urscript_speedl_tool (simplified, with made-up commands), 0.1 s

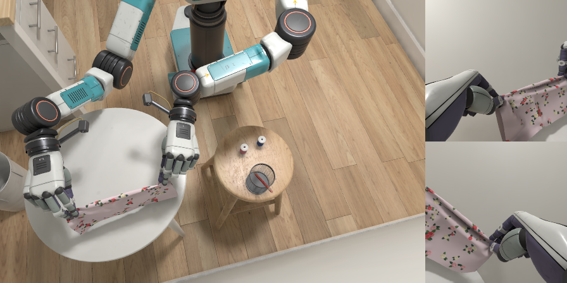R -290 624 98, 20 76 -61, 24 -64 -73, 0, tips 16 44 120, 24 56 121, 7 55 122, -8 29 64, -17 31 56. L -90 623 174, -29 67 -69, -24 64 73, 0, tips 23 -50 121, 16 -57 121, 7 -34 72, -8 -28 64, -17 -31 56. Camera 1387, 3 92 40, 100 -3 0

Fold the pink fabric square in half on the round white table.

right: speedl(in_tool([0.001, 0.000, 0.000, 0.00, 0.00, 0.00]), a=5)
right: rq_move(254)
right: set_thumb([0.000, 0.000, 0.000])
right: set_index([0.000, 0.000, 0.000])
right: set_middle([0.000, 0.000, 0.000])
right: set_ring([0.000, 0.000, 0.000])
right: set_little([0.000, 0.000, 0.000])
left: speedl(in_tool([-0.005, -0.002, -0.003, 0.00, 0.00, 0.00]), a=5)
left: rq_move(255)
left: set_thumb([0.000, 0.000, 0.000])
left: set_index([0.000, 0.000, 0.000])
left: set_middle([0.000, 0.000, 0.000])
left: set_ring([0.000, 0.000, 0.000])
left: set_little([0.000, 0.000, 0.000])
